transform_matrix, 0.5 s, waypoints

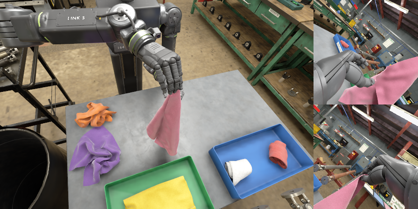R 599 -4 1282, 62 25 -74, 69 27 67, 0, tips 13 35 104, 18 43 106, 2 38 105, -11 39 102, -24 40 91. L 493 64 1077, 91 -42 0, -42 -91 6, 38, tips 13 -14 105, 18 -65 105, 4 -65 106, -11 -65 102, -23 -67 92. Base. Camera 802 -150 1563, -50 24 -83, 33 94 8
right matrix: -0.371 0.692 0.619 0.599 0.929 0.272 0.252 -0.004 0.006 0.669 -0.744 1.282; gripper: 0.000; thumb: 0.013 0.035 0.104; index: 0.018 0.043 0.106; middle: 0.002 0.038 0.105; ring: -0.011 0.039 0.102; little: -0.024 0.040 0.091
left matrix: 0.022 -0.420 0.907 0.493 0.054 -0.906 -0.421 0.064 0.998 0.058 0.003 1.077; gripper: 0.038; thumb: 0.013 -0.014 0.105; index: 0.018 -0.065 0.105; middle: 0.004 -0.065 0.106; ring: -0.011 -0.065 0.102; little: -0.023 -0.067 0.092
base: 0.000 0.000 0.000

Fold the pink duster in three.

right matrix: -0.371 0.691 0.620 0.599 0.928 0.273 0.252 -0.003 0.005 0.669 -0.743 1.282; thumb: 0.015 0.051 0.097; index: 0.017 0.032 0.102; middle: 0.003 0.034 0.103
left matrix: -0.006 -0.360 0.933 0.493 0.082 -0.930 -0.359 0.049 0.997 0.075 0.035 1.077; middle: 0.004 -0.066 0.106; ring: -0.010 -0.066 0.102; little: -0.023 -0.068 0.092
